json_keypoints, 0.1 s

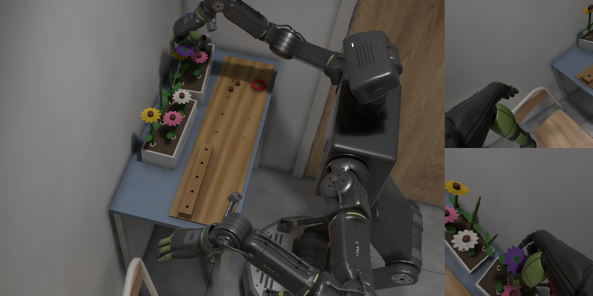R 614 -298 1034, -2 -1 -100, 96 27 -2, 38, tips 15 12 125, 15 86 125, 6 44 64, -10 42 58, -22 41 53. L 382 448 1071, 0 0 -100, -100 0 0, 96, tips 15 12 123, 21 -106 124, 4 -106 125, -13 -107 122, -28 -104 102. Base. Camera 221 992 2254, 11 -60 -80, -97 -25 5
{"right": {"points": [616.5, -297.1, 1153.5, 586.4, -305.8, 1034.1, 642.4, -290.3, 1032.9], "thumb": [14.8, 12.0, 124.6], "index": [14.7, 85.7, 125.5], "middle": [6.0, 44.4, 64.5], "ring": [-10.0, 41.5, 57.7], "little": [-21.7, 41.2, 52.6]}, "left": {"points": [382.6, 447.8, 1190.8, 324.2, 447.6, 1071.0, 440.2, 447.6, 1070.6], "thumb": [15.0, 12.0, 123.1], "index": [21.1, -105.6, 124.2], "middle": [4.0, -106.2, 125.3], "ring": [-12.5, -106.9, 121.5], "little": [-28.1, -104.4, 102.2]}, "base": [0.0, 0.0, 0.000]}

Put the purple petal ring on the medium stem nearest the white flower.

{"right": {"points": [636.6, -271.3, 1150.2, 615.3, -278.9, 1030.4, 655.8, -265.4, 1030.0], "thumb": [15.6, 18.3, 124.3], "index": [15.4, 79.2, 125.6], "middle": [6.0, 44.5, 64.5], "ring": [-10.1, 41.7, 57.5], "little": [-21.3, 40.8, 53.2]}, "left": {"points": [382.4, 448.2, 1190.8, 324.0, 447.9, 1071.0, 440.0, 447.9, 1070.6]}, "base": [-0.1, 0.0, 0.000]}
